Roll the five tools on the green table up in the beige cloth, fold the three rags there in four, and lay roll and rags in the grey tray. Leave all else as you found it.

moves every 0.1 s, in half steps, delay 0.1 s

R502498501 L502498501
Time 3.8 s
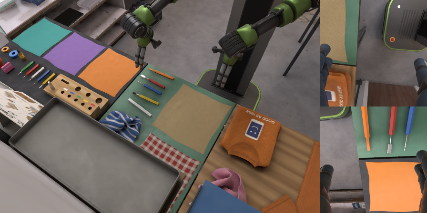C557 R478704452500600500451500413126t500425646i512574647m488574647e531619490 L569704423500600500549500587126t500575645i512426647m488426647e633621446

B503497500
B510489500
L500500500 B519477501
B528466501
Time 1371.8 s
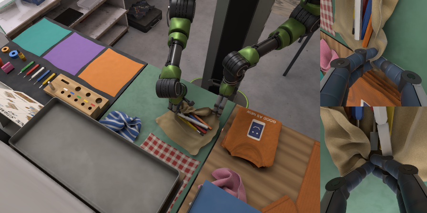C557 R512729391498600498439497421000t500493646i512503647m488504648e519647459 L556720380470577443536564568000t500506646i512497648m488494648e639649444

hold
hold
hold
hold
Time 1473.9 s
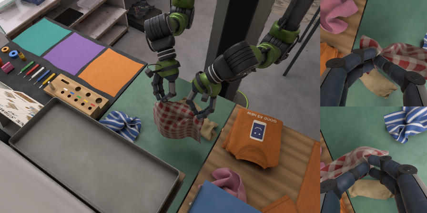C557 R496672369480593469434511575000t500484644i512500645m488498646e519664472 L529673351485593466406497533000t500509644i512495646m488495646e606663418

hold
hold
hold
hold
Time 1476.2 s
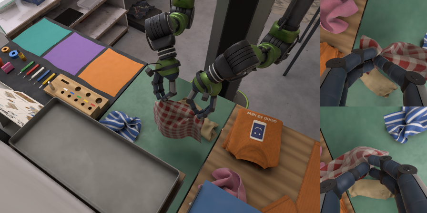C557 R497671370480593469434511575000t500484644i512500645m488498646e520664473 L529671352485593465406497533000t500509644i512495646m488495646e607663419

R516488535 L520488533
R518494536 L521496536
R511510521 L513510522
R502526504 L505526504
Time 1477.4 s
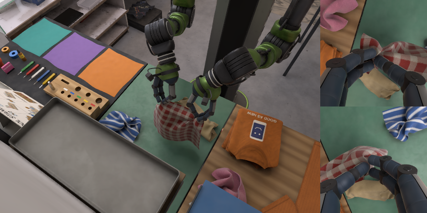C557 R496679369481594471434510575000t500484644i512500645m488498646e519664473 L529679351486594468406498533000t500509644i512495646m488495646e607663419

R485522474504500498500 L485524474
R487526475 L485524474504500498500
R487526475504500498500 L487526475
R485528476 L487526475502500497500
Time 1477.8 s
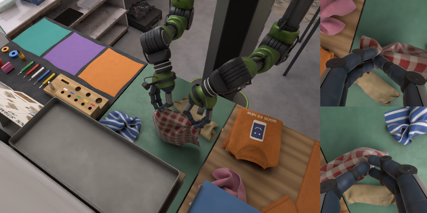C557 R493683364482595473434509575000t500484644i512500645m488498646e518663468 L526683346487595470406498533000t500509644i512495646m488495646e604662415

R484528475502500497500 L488528476502500497500
R484530475502500497500 L487530475504500498500
R487530475504500498500 L487530475
R487532475 L487532475504500498500
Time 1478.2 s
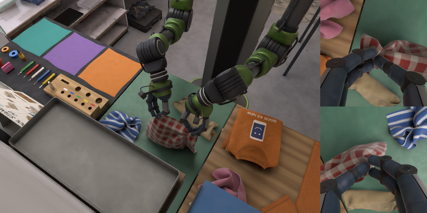C557 R490689360484596475435508575000t500484644i512500645m488498646e516662464 L523689341489595472406499533000t500509644i512495646m488495646e602661412

R485532474503500500500 L487532475
R485534474504500498500 L486532472504500498500
R483532472 L485534474
R485534471 L485534471503500500500
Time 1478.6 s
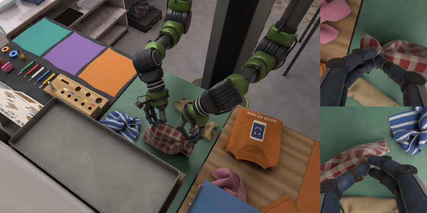C557 R488694355484596478435507575000t500484644i512500645m488498646e514661459 L521695336490596474406499533000t500509644i512495646m488495646e598659408

R485534471501500498500 L485536471501500498500
R485534474502500497500 L486534472501500498500
R489524482 L489524482501500498500
hold
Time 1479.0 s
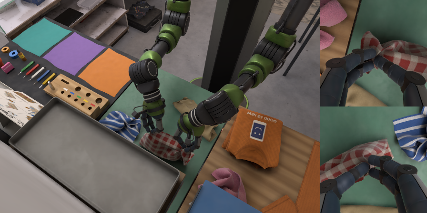C557 R485701350486597479435507575000t500484644i512500645m488498646e512659454 L518701331491597476406500533000t500509644i512495646m488495646e595657404

hold
hold
hold
hold
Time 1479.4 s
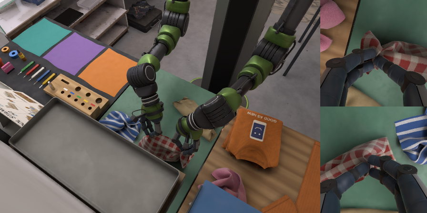C557 R484702349486597479435507576000t500484644i512500645m488498646e512659454 L517702330491597476406500533000t500509644i512495646m488495646e595657403

hold
hold
R493508492502498501500 L496508495500498500500
R485516484503496500500 L490516490503496500500
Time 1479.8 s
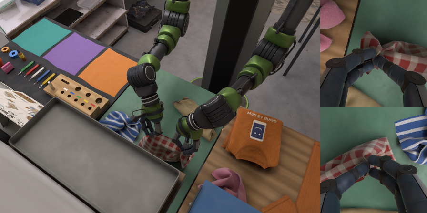C557 R484702349486597479435507575000t500484644i512500645m488498646e511659454 L517702330491597476405500533000t500509644i512495646m488495646e595657403

R480524477503494500500 L485524486504494498500
R481526478504492498500 L485526486504492498500
R486528485 L490528493
R492526491503494500500 L495528496503494500500
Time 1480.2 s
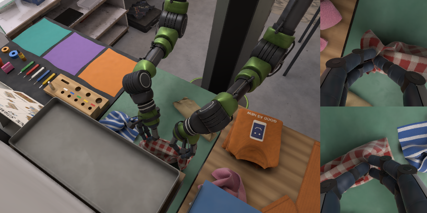C557 R481707345488597481432505573000t500484644i512500645m488498646e509656448 L515707328493597478404500529000t500509644i512495646m488495646e592655400

R497528498504496498500 L499528502504496498500
R500528503505496496500 L502528504505496496500
R502530504505498496500 L504530505505498496500
R504532508505500496500 L505532506507500498500
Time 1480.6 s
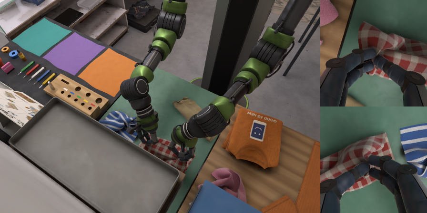C557 R480712344490598484430505571000t500484644i512500645m488498646e507655446 L515712328496598481404501527000t500509644i512495646m488495646e591654399

R506532509507500498500 L506532509507500498500
R506530512507500498500 L507530510507500498500
R508528513508500496500 L509528512508500496500
R508526513508500496500 L508524513508500496500
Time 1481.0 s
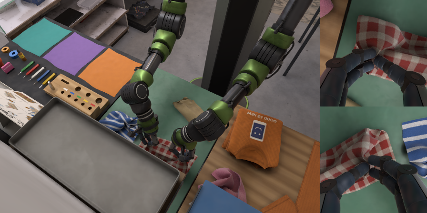C557 R481718346491599488430503572000t500484644i512500645m488498646e507654445 L515718329497599485404501527000t500509644i512495646m488495646e591653398

R509524514508500496500 L509524514508500496500
R510522517508500496500 L510524517508500496500
R510522517508500496500 L511524518508500496500
R510522517508500496500 L511522518508500496500
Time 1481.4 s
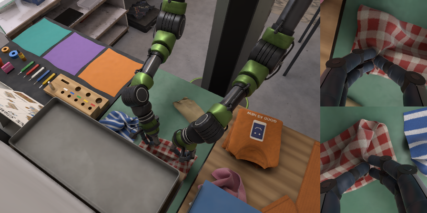C557 R483722349494600493430501572000t500484644i512500645m488498646e507654445 L517722332500599490404502527000t500509644i512495646m488495646e590653398

R508520516511500496500 L511520516508500496500
R509520514511500496500 L508520513511500496500
R508520513511500496500 L509520512511500496500
R506520512509500494500 L507518510509500494500
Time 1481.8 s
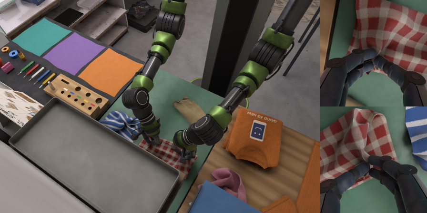C557 R484726351496600498430499572000t500484644i512500645m488498646e506653443 L518726334502600495404503527000t500509644i512495646m488495646e590653397

R504512508
L504504505504500498500
hold
hold
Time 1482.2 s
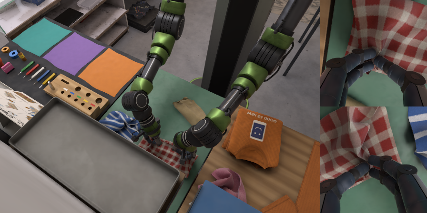C557 R485728352499600501430498572000t500484644i512500645m488498646e506652442 L519728335504600499404504527000t500509644i512495646m488495646e589651395

hold
hold
hold
R504500508 L502500507
R506500512 L506502512
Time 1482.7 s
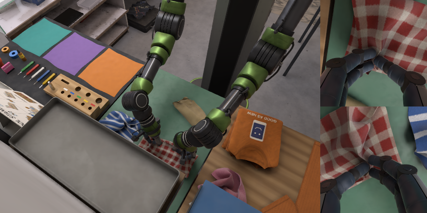C557 R485728352499600501430498572000t500484644i512500645m488498646e506652442 L519728335504600499404504527000t500509644i512495646m488495646e589651395

R508502519 L508504519
R508500516 L508502519
R506502515 L508500513
hold
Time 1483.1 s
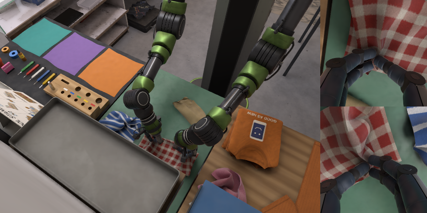C557 R486729354499600501430498572000t500484644i512500645m488498646e507654444 L520729338504600499404504527000t500509644i512495646m488495646e590653397

hold
L502500501
hold
hold
R499498504500498500500t500512495m500491495 L504498501500502500500t500487494i500509496m500510495
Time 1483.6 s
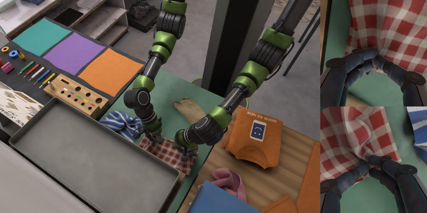C557 R486729355499600501430498572000t500484644i512500645m488498646e507654445 L520729338504600499404504527000t500509644i512495646m488495646e590653398

R496498505500494500500t500506498i500501499m500500498 L506498499500504500500t500495497i500501498m500502497
R494500505500492500500t500495500i500517501m500517501 L507498498499506502500t500510500i500487501m500488500
R494500505500492500500t500487501i500525501m500523500 L508498496499506502500t500520501i500477501m500478500
R494498505500492500500t500484502i500526501m500527501 L510500497500506503500t500522501i500476501m500477501
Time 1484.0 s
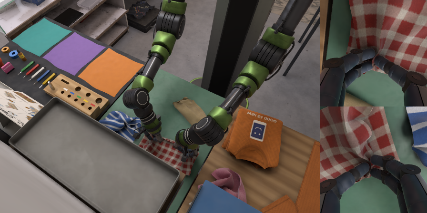C557 R485729355499600501428498569006t500483644i512507646m488505646e507654445 L521729338503600499404504529005t500512644i512490646m488490646e591653398

R494498505498492499500i500517501m500520501 L510498497502506501500t500515501i500485501m500484501
R494498505498492499500t500495500 L510498497502506501500t500506500i500493500m500493500
R494498505500492500500t500499500i500503500 L508498496500508500500i500498500m500498500
R494498505500490500500m500502500 L507500498
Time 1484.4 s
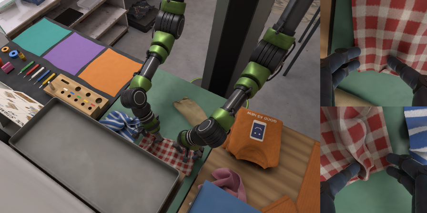C557 R484729356499600501424499565042t500470645i512528647m488528647e505654445 L522729337502600499406503533042t500530645i512471647m488471646e591653397

R494498505500490500500 L508500499500506500500
R495500506498490499500 L508498499500506503500
R495498506498492499500 L510498497500506503500
R495498506498492499500 L510498497500506503500
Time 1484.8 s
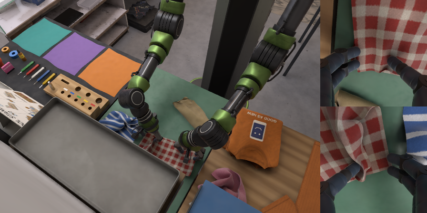C557 R483729357499600500421499561042t500470645i512529647m488529647e505653444 L523729336501600499407502537042t500530645i512471647m488471646e592653397

R494498505500492500500 L510500497500506500500
hold
R498498503
L502498501
